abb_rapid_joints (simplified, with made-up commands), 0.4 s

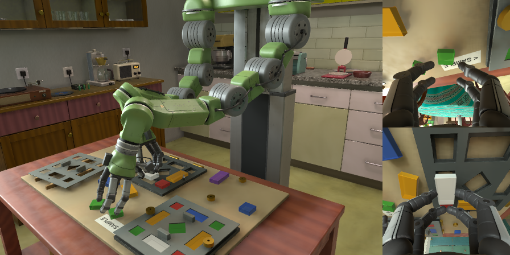R joints -10 3 47 60 69 -133 -116, 537 -36 55, 0 34 -94, -100 0 0, 30, tips 18 -23 146, 18 23 146, -18 7 142, -18 -7 142. L joints -14 40 15 42 29 -88 -74, 735 20 53, 37 -16 -91, 39 92 0, 46, tips 18 31 147, 18 -31 147, -18 -31 147, -18 31 147. Torso joints 663. Base. Camera 1101 660 480, -71 -64 -30, -66 75 -3
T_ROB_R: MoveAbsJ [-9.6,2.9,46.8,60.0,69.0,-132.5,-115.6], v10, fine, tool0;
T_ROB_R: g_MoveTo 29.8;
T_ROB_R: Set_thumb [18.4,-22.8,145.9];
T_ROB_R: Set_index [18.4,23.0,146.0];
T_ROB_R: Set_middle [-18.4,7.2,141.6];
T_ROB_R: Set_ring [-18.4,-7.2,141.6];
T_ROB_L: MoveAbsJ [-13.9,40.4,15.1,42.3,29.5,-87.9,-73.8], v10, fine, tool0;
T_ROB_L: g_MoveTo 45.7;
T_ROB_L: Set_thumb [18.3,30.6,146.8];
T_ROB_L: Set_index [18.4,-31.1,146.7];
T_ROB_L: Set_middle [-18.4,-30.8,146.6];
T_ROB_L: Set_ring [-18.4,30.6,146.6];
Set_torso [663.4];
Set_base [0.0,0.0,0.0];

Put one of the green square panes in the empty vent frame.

T_ROB_R: MoveAbsJ [-9.6,3.0,46.4,60.0,68.7,-132.2,-115.9], v10, fine, tool0;
T_ROB_R: g_MoveTo 15.3;
T_ROB_R: Set_thumb [18.4,-11.2,142.0];
T_ROB_R: Set_index [18.4,6.7,140.8];
T_ROB_R: Set_middle [-18.4,6.4,141.1];
T_ROB_R: Set_ring [-18.4,-6.5,141.1];
T_ROB_L: MoveAbsJ [-13.9,40.4,14.9,42.2,29.3,-87.6,-73.9], v10, fine, tool0;
T_ROB_L: Set_thumb [18.3,31.3,146.2];
T_ROB_L: Set_index [18.4,-30.9,146.7];
T_ROB_L: Set_middle [-18.4,-30.5,146.4];
T_ROB_L: Set_ring [-18.4,30.4,146.3];
Set_base [0.1,0.2,0.0];
